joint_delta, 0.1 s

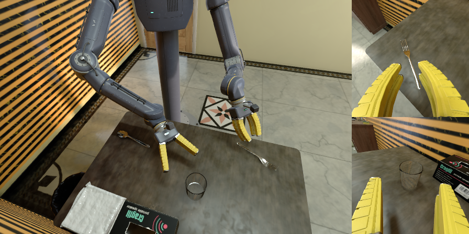R joints 66 19 -105 76 146 41 99, 783 13 95, 84 43 -33, 46 -89 -1, 110. L joints 21 20 -20 100 22 -94 -107, 686 326 84, 67 29 -68, 40 -91 0, 36. Camera 1103 -15 742, -66 3 -75, 8 100 -4

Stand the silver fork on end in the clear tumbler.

R497482500471511494499500 L506496499480496505505499
